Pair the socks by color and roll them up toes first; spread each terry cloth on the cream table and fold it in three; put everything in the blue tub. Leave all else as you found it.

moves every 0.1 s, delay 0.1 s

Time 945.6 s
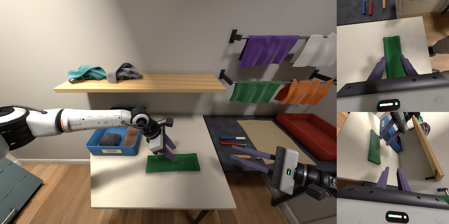C538 R566603317430531564519422560029e615588200 L509622326549587502505500400054e408545295 E500538

R503492487512500508500 L528509500500500495500
R502492487511499507500 L529512501501500495500
R501493487511499507500 L529515501501500495500
R501494488510499507500 L526514501500500496500
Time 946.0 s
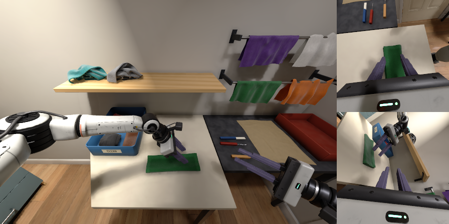C538 R567599311427512568528415545029e603596193 L522627326555583502505500400054e416551297 E500538

R500495490508499505500 L521511501500499497500
R500496494505500503500 L513507501501499498500
L505503501501500499500
R499500499
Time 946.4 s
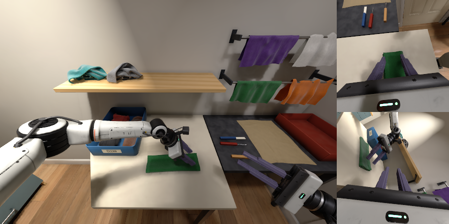C538 R568597307427499568534413536029e594600190 L530631326558581503505500400054e423556298 E500538

L500500500
hold
L501501500
L503502500
L507504500
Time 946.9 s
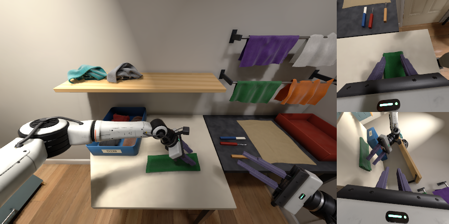C538 R567597307427500568534413536029e594600190 L530631326559581503505500400054e423556298 E500538

L509507500
L509509500
L507510501
L505510501
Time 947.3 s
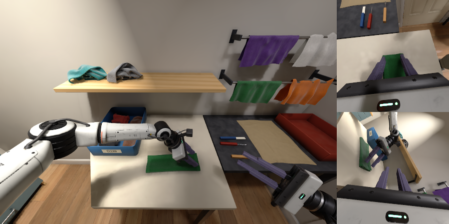C538 R567597307427500568534413536029e594600190 L534635326559581503505500400054e427558298 E500538

L503508500
L501505500
hold
hold
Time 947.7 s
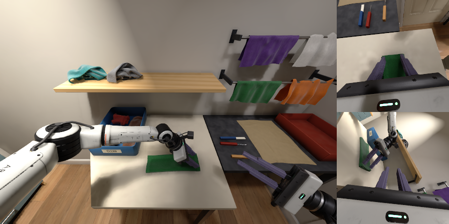C538 R567597307427500568534413536029e594600190 L535638326559581503505500400054e429560298 E500538

hold
L500501500
L500503500
L500504500
L500505500
L500505500
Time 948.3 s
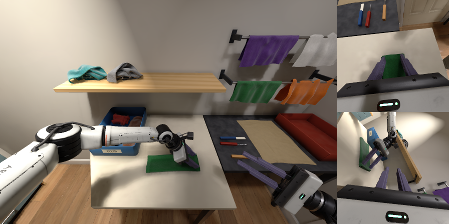C538 R567597307427500568534413536029e594600190 L535639326559581503505500400054e429561297 E500538

L500505500
L500505500
hold
hold
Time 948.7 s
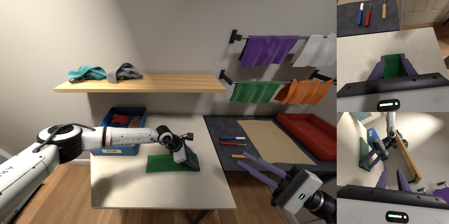C538 R567597307427500568534413536029e594600190 L535640327559581503505500400054e429562297 E500538

L500504500499500500497
hold
hold
L499505500500500501496
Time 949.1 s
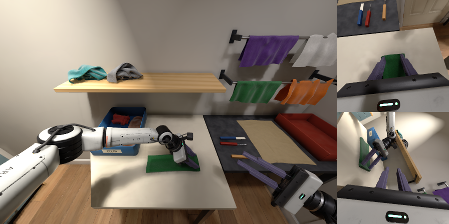C538 R567597307427500568534413536029e594600190 L535640327559580503505500400054e429562297 E500538

L499505500500500501497
L499505499
L499505499500500501497
L499506499
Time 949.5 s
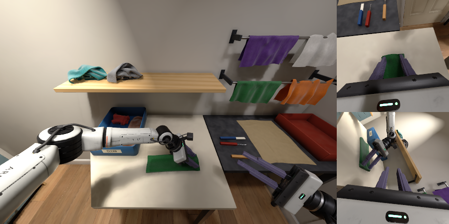C538 R567597307427500568534413536029e594600190 L535640327559580503505500400046e429562297 E500538

L499506499499500501497
hold
L499505499499500501497
hold
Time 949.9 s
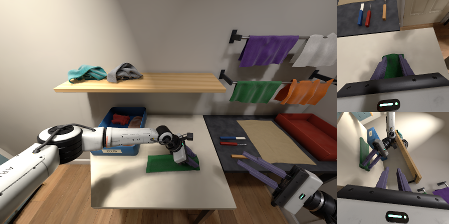C538 R567597307427500568534413536029e594600190 L535640327559580503505500400041e429562297 E500538

L499506499500500501497
hold
L499506499499500501497
L499506499
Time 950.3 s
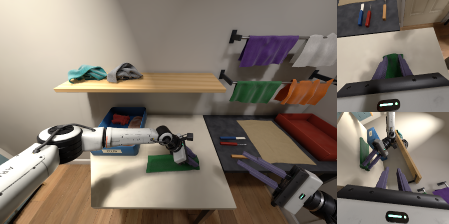C538 R567597307427500568534413536029e594600190 L536640327560580504505501400036e429562297 E500538

L499506499499500501497
hold
L499506499500501501497
hold
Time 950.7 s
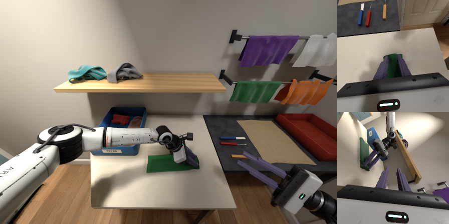C538 R567597307427500568534413536029e594600190 L536640327560580503505500400031e429562297 E500538

L498507499499500501497
hold
L498507499499500501497
hold
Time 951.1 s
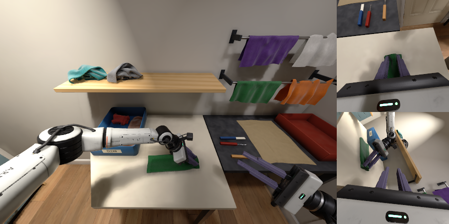C538 R567597307427500568534413536029e594600190 L536640327560580503505500400027e429563297 E500538

L498507499499500502497
hold
hold
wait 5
L498507498500500501492
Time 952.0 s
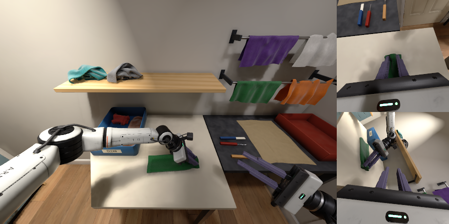C538 R567597307427500568534413536029e594600190 L536640327560580503505500400025e430563297 E500538

hold
hold
L498507499499500501492
hold
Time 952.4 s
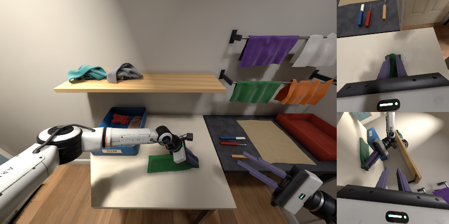C538 R567597307427500568534413536029e594600190 L536640327560580504505501400017e429563297 E500538

hold
L499507499499500502500
L499507499499500502493
hold
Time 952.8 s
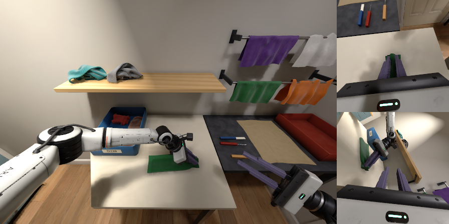C538 R567597307427500568534413536029e594600190 L536640327560580503505500400016e429563297 E500538

L498507499
hold
L498504499499500501494
L498498499499500500500
L497489500499500499500
L497479500500500498492
L497473500500500497500
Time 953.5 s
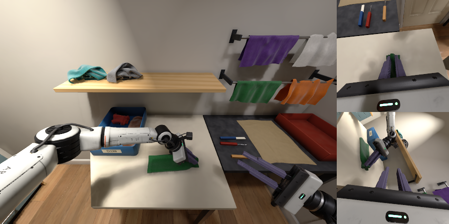C538 R567597307427500568534413536029e594600190 L535638326560580503505500400015e428562297 E500538

L496472500500499496500
L495472501500499496500
L493473501499500496500
L492472501499500496500
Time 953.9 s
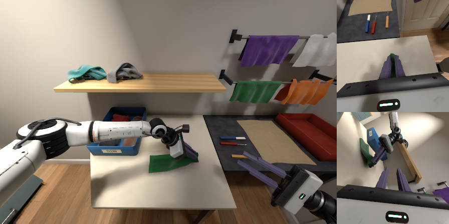C538 R567597307427500568534413536029e594600190 L533626327564576504506500400013e421557297 E500538

L491473501500499496500
L490474501500499496500
L488475502500500496500
L487476502500499496500
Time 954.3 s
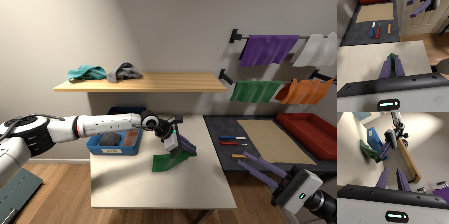C538 R567597307427500568534413536029e594600190 L529614327569572505507499400013e414553296 E500538

L486477501500498496500
L484478501500498496500
L481480502500498496500
L480481503501498496500
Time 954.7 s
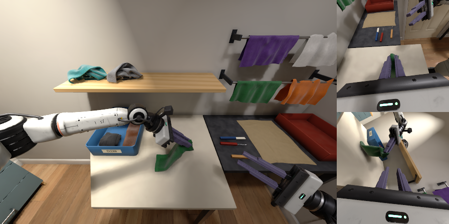C538 R567597307427499568534413536029e594600190 L522603328573568507510499400013e405551292 E500538

L480480502500497496500
L481479502500497497500
L483479502500497497500
L485478502500496497500e483490489
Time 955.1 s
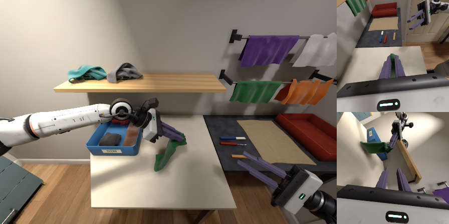C538 R567597307427500568534413536029e594600190 L513594329576564510514500401013e396549287 E500538

L487476502501495497500e485486490
L488474502501494497500e487489490
L489473503500494497500e489490491
L489474503500494497500
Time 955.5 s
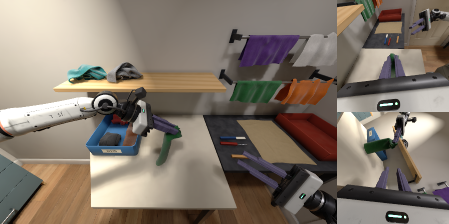C538 R567597307427500568534413536029e594600190 L507583330578560517521500402013e389544282 E500538

L488475502501494497500
L486476503501493498500
R500500500 L484478505500490499500
L481480506500488499500
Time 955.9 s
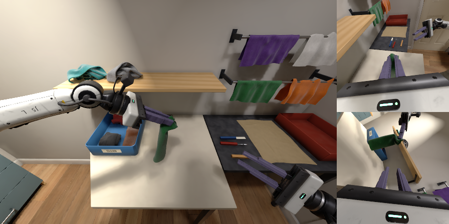C538 R567597307427500568534413536029e594600190 L502572331578557525530500405013e383539278 E500538

L479481506501488499500
L477481507501487499500
L475482509500487499500
L475484509500487499500
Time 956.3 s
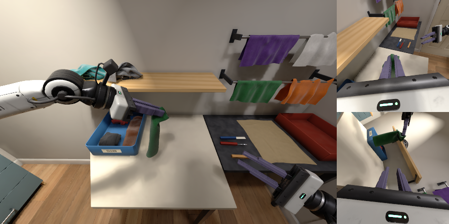C538 R567597307427500568534413536029e594600190 L493563334573555540548500412012e378534271 E500538

L474486509501487500500
L474488510501486500500
L475492510500486499500
L474495512500485500500e493495489
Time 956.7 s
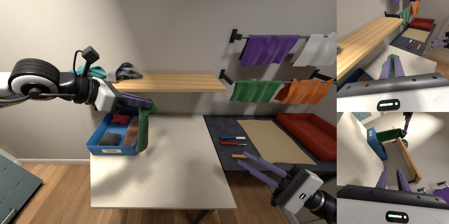C538 R567597307427500568534413536029e594600190 L481557338564554554564500423011e374532264 E500538

L473496513500484500500
L473496514500484500500
L473497515501484501500
L473497516501483501500
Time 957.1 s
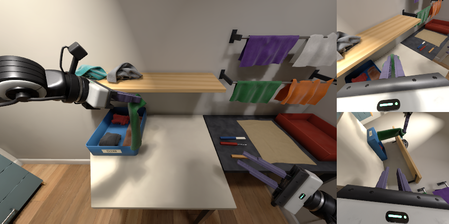C538 R567597307427500568534413536029e594600190 L469555343551554567580500440011e371531261 E500538

L473497516500483500500
L473498517500484500500
L474499517500484500500
L476501516500484500500e505495507
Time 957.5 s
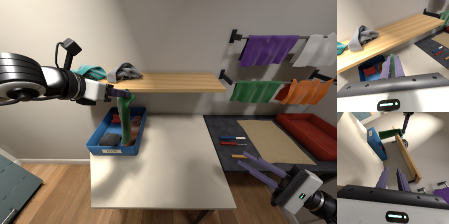C538 R567597307427500568534413536029e594600190 L457554351533554578592500461011e372531261 E500538

L477503516500484501500
L478508516500485501500
L479514517500485500500
L482515515501487500500
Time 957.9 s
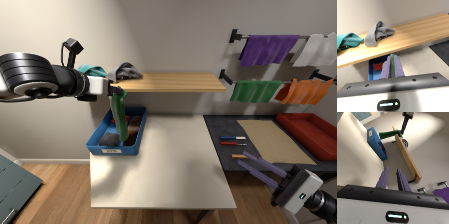C538 R567597307427500568534413536029e594600190 L447555358513554583599501483011e374530264 E500538

L486513511501490501500
L491509507500494501500
hold
L499500500500499500500
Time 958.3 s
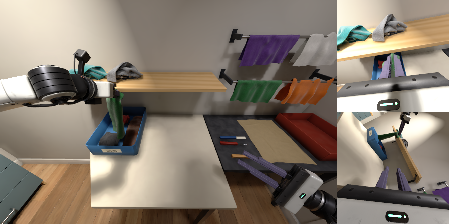C538 R567597307427500568534413536029e594600190 L441560363501554584600501498011e376532268 E500538

hold
L501500500
hold
L500500500
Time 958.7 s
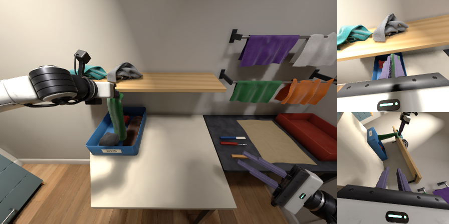C538 R567597307427500568534413536029e594600190 L441561363500554584600501499011e376532268 E500538

hold
hold
hold
hold
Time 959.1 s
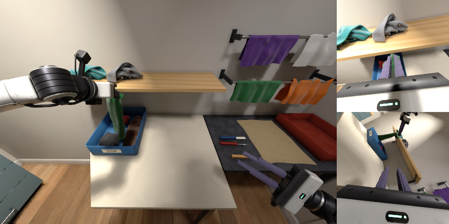C538 R567597307427500568534413536029e594600190 L441561363500554584600501499011e376532268 E500538

hold
hold
hold
hold
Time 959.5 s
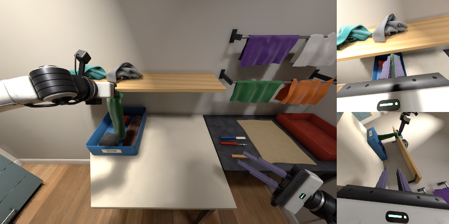C538 R567597307427500568534413536029e594600190 L441561363500554584600501499011e376532268 E500538

hold
hold
hold
hold
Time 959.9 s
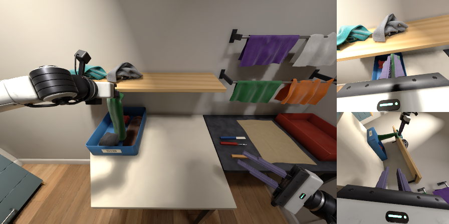C538 R567597307427500568534413536029e594600190 L441561363500554584600501499011e376532268 E500538

hold
hold
hold
hold
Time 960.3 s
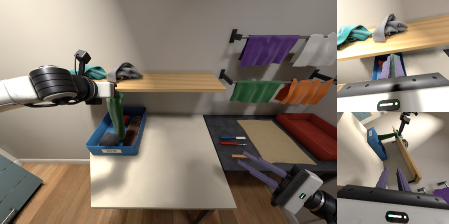C538 R567597307427500568534413536029e594600190 L441561363500554584600501499011e376532268 E500538

hold
hold
hold
hold
